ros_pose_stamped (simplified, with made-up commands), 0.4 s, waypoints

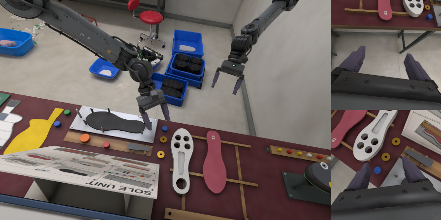R 268 -312 91, 65 1 -76, 2 -100 0, 76. L 268 51 112, 43 -54 -72, -78 -62 0, 94. Base. Camera 539 -516 646, -45 38 -81, 53 84 10
right_pose: {position: {x: 0.2681, y: -0.3118, z: 0.0908}, orientation: {x: -0.939, y: -0.012, z: -0.344, w: 0.002}}
right_gripper: {position: 0.0760}
left_pose: {position: {x: 0.2677, y: 0.0507, z: 0.1119}, orientation: {x: 0.836, y: -0.402, z: 0.335, w: 0.163}}
left_gripper: {position: 0.0940}
base: {forward: 0.0000, left: 0.0000, turn_left: 0.000}

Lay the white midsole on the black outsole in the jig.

right_pose: {position: {x: 0.3816, y: -0.3105, z: 0.1058}, orientation: {x: -0.916, y: 0.187, z: -0.346, w: -0.072}}
left_pose: {position: {x: 0.2680, y: 0.0506, z: 0.1121}, orientation: {x: 0.836, y: -0.402, z: 0.335, w: 0.164}}
base: {forward: 0.0000, left: -0.0003, turn_left: 0.000}
